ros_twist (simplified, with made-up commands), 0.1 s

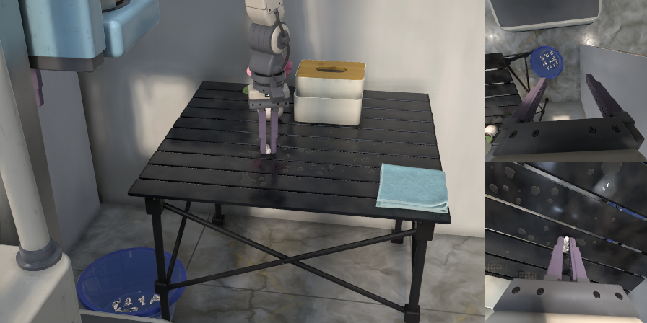R 652 -391 452, 0 0 -100, -26 97 0, 10. L 496 80 599, 0 0 -100, 0 100 0, 80. Camera -544 -572 1063, 87 17 -47, 19 -98 -1

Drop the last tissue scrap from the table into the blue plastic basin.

right_twist: {linear: {x: 0.000, y: 0.000, z: 0.000}, angular: {x: 0.00, y: 0.00, z: 0.00}}
right_gripper: {position: 0.005}
left_twist: {linear: {x: 0.000, y: 0.000, z: 0.000}, angular: {x: 0.00, y: 0.00, z: 0.00}}
left_gripper: {position: 0.080}
